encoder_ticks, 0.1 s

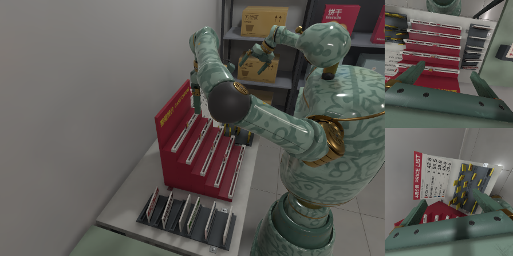R joints 121 90 -84 133 122 -106 -43, 410 -378 346, 52 1 -85, -74 -50 -46, 110. L joints 138 35 -102 97 164 -120 102, 448 158 409, 0 0 -100, 0 100 0, 110. Torso joints 304. Base. Camera 158 841 824, 37 -73 -58, -90 -43 -3
3428,3073,1096,3561,3440,838,1554,110,3612,2441,893,3151,3913,678,3214,110,304,0,0,2048

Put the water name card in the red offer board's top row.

3428,3073,1096,3561,3440,837,1555,110,3613,2441,893,3151,3913,678,3214,110,304,20,1,2056
